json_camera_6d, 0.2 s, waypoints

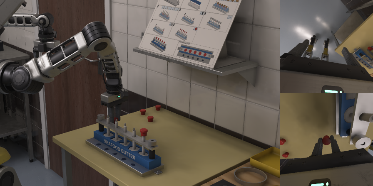R -104 109 1803, 0 94 35, -69 25 -68, 25. L -407 -116 1921, 0 95 32, 91 14 -40, 110. Base. Camera 757, 0 -95 -32
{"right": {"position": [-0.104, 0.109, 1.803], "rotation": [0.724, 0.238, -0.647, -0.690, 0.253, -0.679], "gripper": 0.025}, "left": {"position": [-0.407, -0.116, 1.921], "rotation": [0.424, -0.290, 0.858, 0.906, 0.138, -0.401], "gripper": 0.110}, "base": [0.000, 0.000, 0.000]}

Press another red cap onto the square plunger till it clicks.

{"right": {"position": [-0.096, 0.088, 1.759], "rotation": [0.742, 0.244, -0.625, -0.671, 0.259, -0.695], "gripper": 0.000}, "left": {"position": [-0.407, -0.116, 1.921], "rotation": [0.424, -0.291, 0.858, 0.906, 0.139, -0.401], "gripper": 0.110}, "base": [0.000, 0.000, 0.000]}
